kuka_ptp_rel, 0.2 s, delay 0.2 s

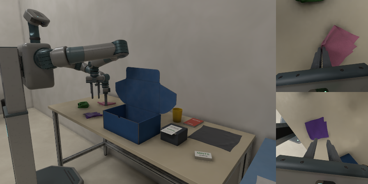R joints 102 35 -114 137 83 -71 42, 410 -141 162, 0 0 -100, 86 -50 0, 37. L joints 78 20 -103 89 79 -73 42, 609 63 14, 0 0 -100, 49 87 0, 5. Torso joints 757. Base. Camera -204 -1446 528, 61 76 -23, 78 -62 0

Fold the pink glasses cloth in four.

L: PTP_REL {A1 0.06, A2 0.11, A3 0.07, A4 0.06, A5 0.07, A6 -0.04, A7 -0.07}
L: GRIP(0.0)
